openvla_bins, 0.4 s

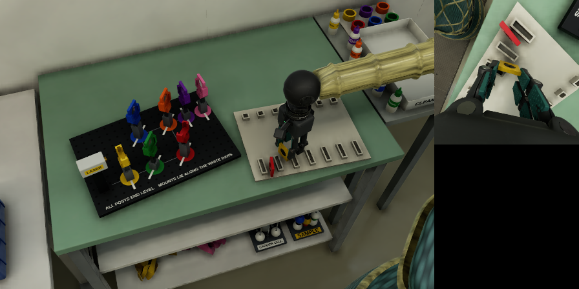R 202 1 1214, 1 57 82, -55 -68 49, 40. Camera 1849, -1 -58 -81

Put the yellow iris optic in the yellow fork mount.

100 104 87 129 128 130 83
